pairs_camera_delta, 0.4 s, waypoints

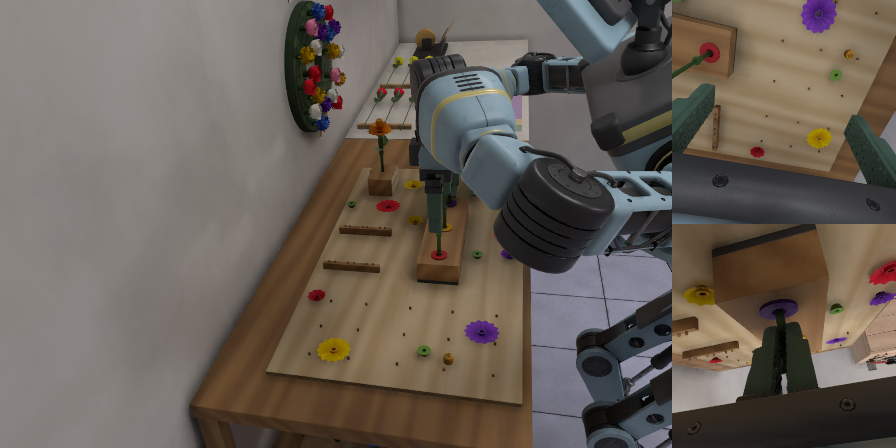R 251 -71 1317, -11 98 -19, 96 6 -28, 6. L 169 -31 971, 10 84 53, -26 54 -80, 110. Base. Camera 1545, -10 -84 -53

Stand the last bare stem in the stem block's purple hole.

R: position x=+0 y=+0 z=+0 rotation rx=+0.1 ry=+0.0 rz=+0.0 grip=+25 | L: position x=+0 y=+0 z=+0 | base forward=+0 left=+0 turn_left=+0.0
